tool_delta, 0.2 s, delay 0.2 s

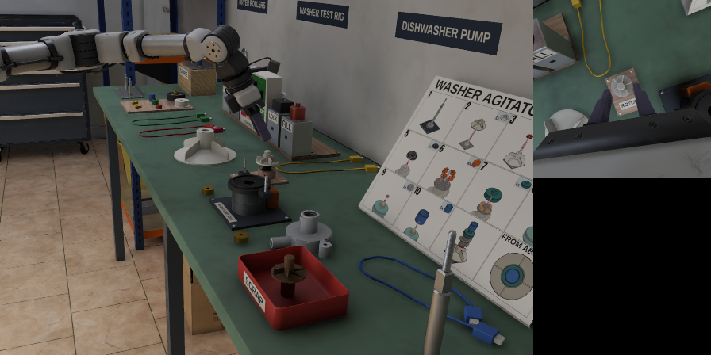R 4 330 1164, 43 90 12, 27 0 -96, 38. Camera 448, 1 35 94, 100 -4 0

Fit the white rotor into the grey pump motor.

R499497507500500500500
